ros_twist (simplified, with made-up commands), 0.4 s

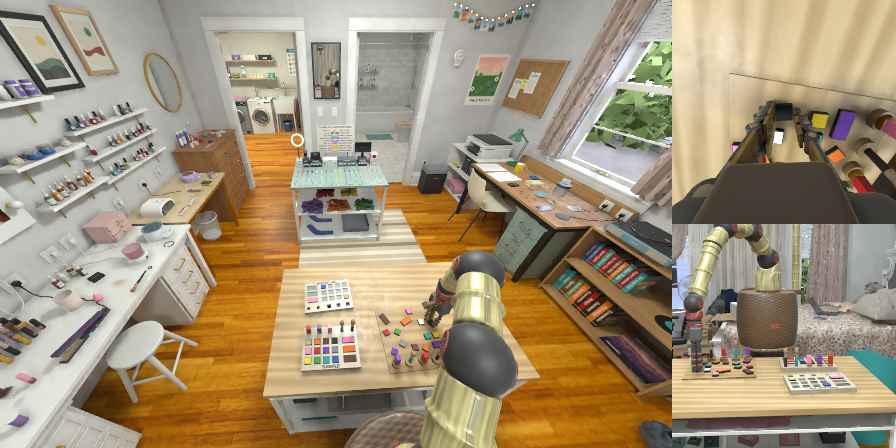R 505 -440 33, -1 0 -100, -100 -4 1, 27. Base. Camera 63 162 1093, 76 -20 -61, -25 -97 0

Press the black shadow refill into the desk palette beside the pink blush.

twist: {linear: {x: 0.024, y: 0.046, z: 0.065}, angular: {x: 0.01, y: 0.00, z: -0.02}}
gripper: {position: 0.018}
cmd_vel: {linear: {x: 0.000, y: 0.000}, angular: {z: 0.000}}
